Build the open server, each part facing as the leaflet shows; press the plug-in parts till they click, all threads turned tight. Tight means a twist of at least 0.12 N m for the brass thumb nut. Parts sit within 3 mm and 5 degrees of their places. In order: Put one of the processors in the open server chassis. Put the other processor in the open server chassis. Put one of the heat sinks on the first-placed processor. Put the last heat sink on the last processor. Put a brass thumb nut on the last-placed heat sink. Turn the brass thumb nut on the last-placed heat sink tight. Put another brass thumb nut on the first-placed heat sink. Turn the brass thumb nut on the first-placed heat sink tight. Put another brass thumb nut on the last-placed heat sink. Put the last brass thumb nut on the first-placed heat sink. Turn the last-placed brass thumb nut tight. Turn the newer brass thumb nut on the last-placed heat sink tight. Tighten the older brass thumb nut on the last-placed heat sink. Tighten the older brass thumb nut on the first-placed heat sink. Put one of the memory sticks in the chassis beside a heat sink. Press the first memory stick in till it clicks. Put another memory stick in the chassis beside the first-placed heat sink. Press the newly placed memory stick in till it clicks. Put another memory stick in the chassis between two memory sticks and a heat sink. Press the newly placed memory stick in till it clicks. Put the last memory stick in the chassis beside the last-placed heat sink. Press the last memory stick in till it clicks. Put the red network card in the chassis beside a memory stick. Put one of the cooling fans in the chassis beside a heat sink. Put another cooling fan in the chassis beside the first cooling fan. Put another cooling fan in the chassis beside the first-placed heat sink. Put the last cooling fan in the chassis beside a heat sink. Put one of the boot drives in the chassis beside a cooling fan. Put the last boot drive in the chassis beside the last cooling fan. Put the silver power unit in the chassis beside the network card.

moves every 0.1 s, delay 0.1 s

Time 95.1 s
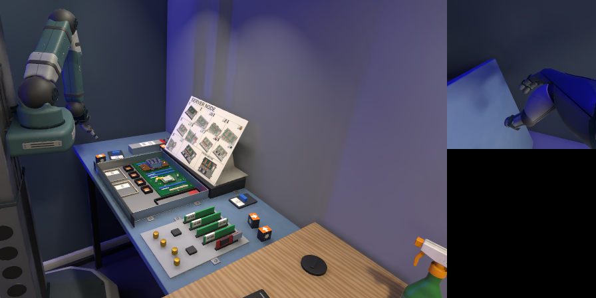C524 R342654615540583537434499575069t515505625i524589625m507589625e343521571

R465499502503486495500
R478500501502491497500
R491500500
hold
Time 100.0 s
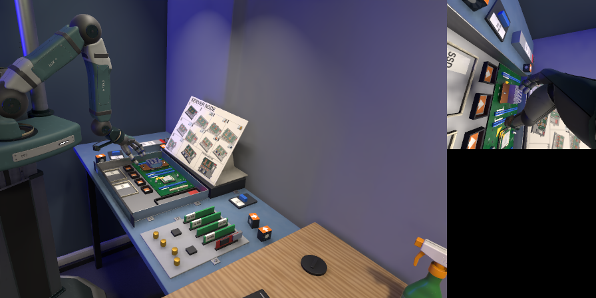C524 R422654558559581499502500600069t515505625i524589625m507589625e390521525

B569505578
B570505579
B570505579
B570505578
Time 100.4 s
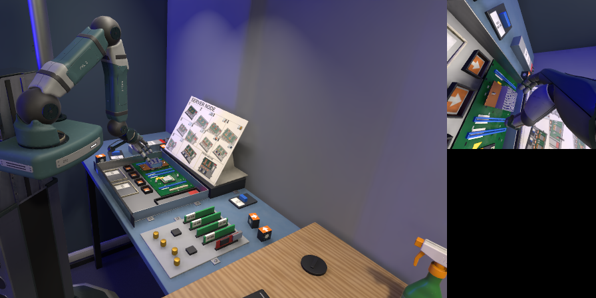C524 R430654567558581513478500598069t515505625i524589625m507589625e406521527

B567505575
B564505572
R499500500 B560504567
B555504560
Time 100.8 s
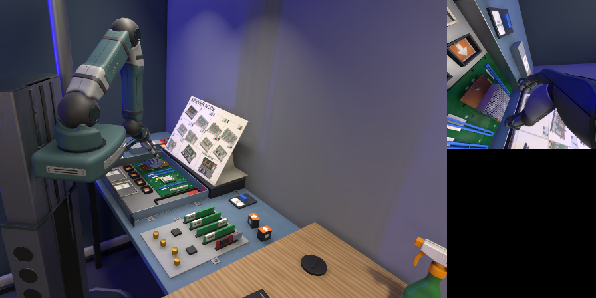C524 R434654577553581525457500590069t515505625i524589625m507589625e420521533

B548503553
B542503545
B535502536
R500500500 B527501527
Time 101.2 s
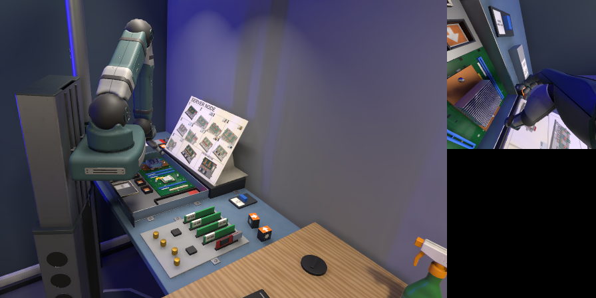C524 R436654584549581533443500582069t515505625i524589625m507589625e429521539

B518501516
R500499499 B510501509
R500499499
hold
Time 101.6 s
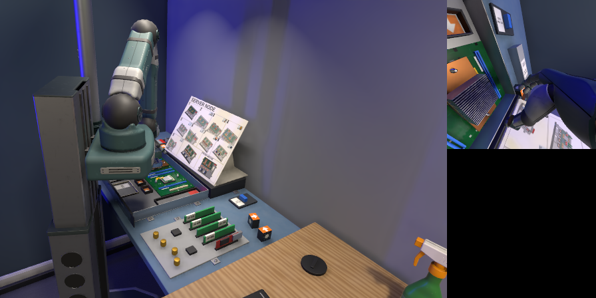C524 R438654586548581535441500581069t515505625i524589625m507589625e432521540

hold
hold
hold
hold
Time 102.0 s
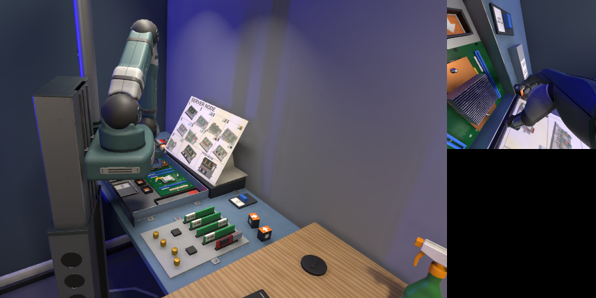C524 R438654586548580535441500581069t515505625i524589625m507589625e432521540

hold
hold
hold
R500485500 B500500500
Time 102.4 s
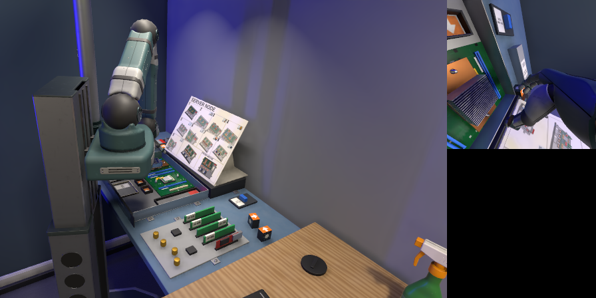C524 R437654586548580535441500581069t515505625i524589625m507589625e432521540

R500468501
R500456501
R501451504
R501450511
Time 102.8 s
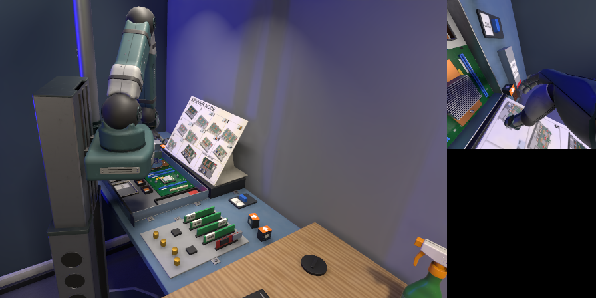C524 R437637587548580535441500581069t515505625i524589625m507589625e431507526

R501455520
R502471534
R503488546500501500500
R503498553
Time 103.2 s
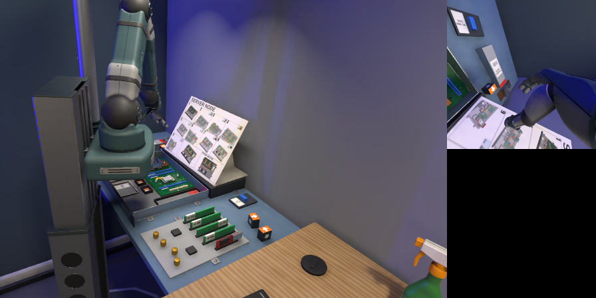C524 R439624600548581535441500581069t515505625i524589625m507589625e431502519

R502500553
R502499552
R502500552
R502505552
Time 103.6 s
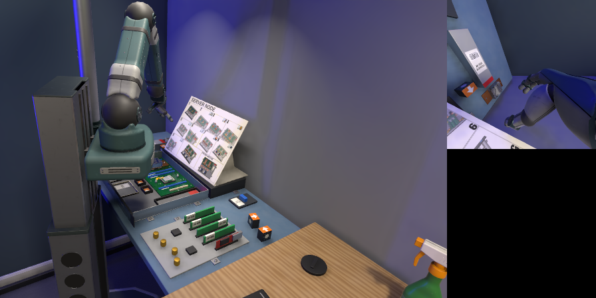C524 R441624623548581534442501581069t515505625i524589625m507589625e432510529

R501510551
R501520546
R501531539501500500500
R501541530
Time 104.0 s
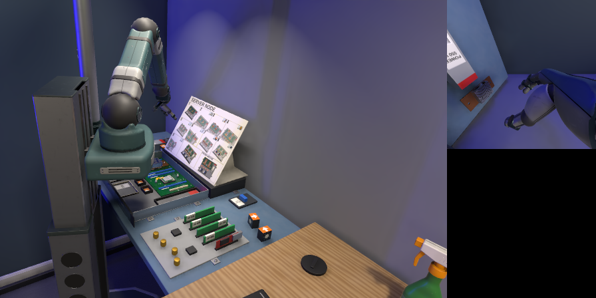C524 R442632643549581534442501581069t515505625i524589625m507589625e433524542

R500547522
R499551515
R499551509
R499547504
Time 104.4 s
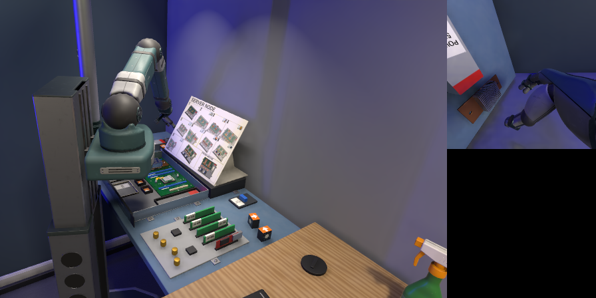C524 R443653651549581534442501581069t515505625i524589625m507589625e434542552

R499538501
R499522500
hold
hold
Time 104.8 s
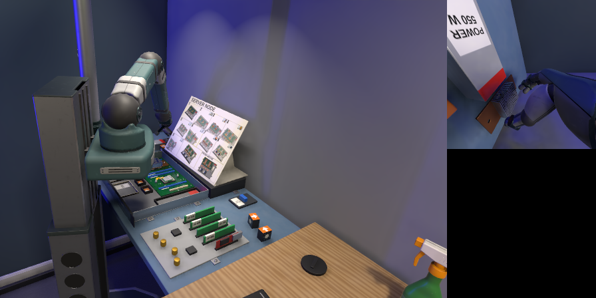C524 R442663651549580534442500581069t515505625i524589625m507589625e434551555

hold
R500500499
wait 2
R498500499
R496501498
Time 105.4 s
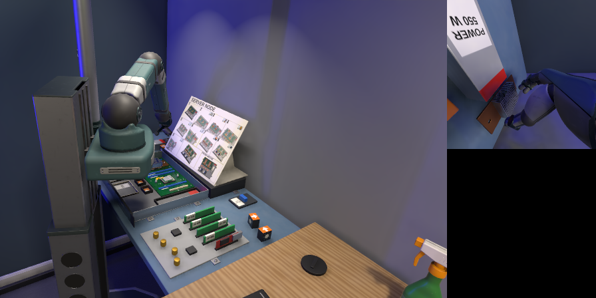C524 R442663651548580535442500581069t515505625i524589625m507589625e433550555

R497501498
R499502499
R500505500
R500509500
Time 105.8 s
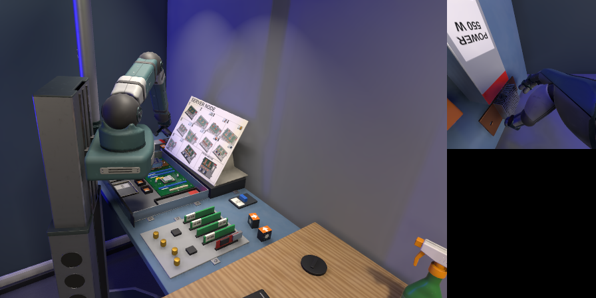C524 R441664651548580535442500581069t515505625i524589625m507589625e433551556

R500511500
R500510500501500500500
R500506500
hold
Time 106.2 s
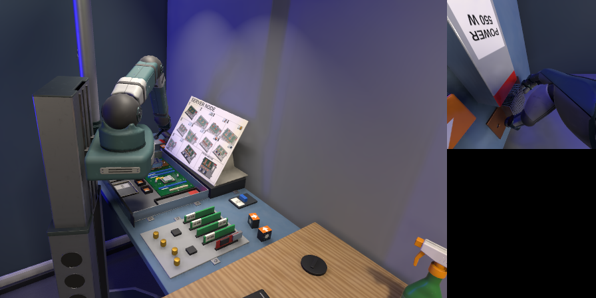C524 R441668651548580535442500581069t515505625i524589625m507589625e433555556

hold
R500500499t500504500i500495500m499495500
hold
Rt500504500i500495500m500495500
Rt500504500i500495500m500495500
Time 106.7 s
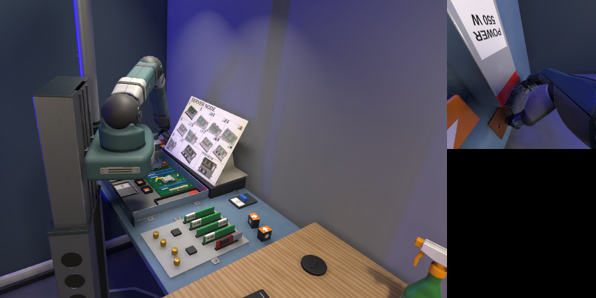C524 R441668651548580535442500581059t515509625i523583625m506583626e433554556

Rt500504500i500495500m500495500
Rt500504500i501495500m500499500
Rt500501500i500499500m500499500
Rt500505500i500499500m500497499
R500500500499500500500
R501499501497504504500i500498500
R501499501494508509500
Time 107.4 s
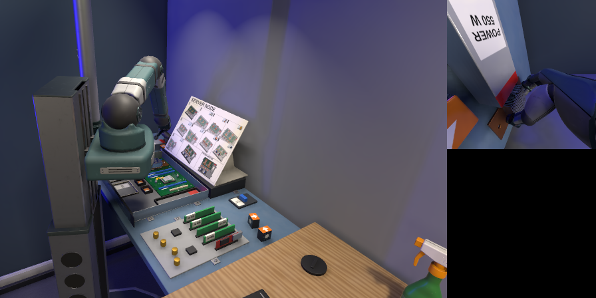C524 R441668651546583531445499583057t514510625i523582625m506582625e433554556

R502498502493511511500
R502498502492512512500t502505500
R502498502493514512500
R503498502494514512500
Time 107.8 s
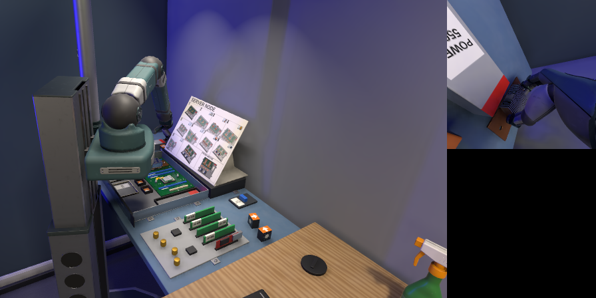C524 R441668651536592516459500591057t514510625i524582625m507582625e434555556

R503499502495515512500
R503499501496515512500
R503499501497515512500
R503499501498515512500
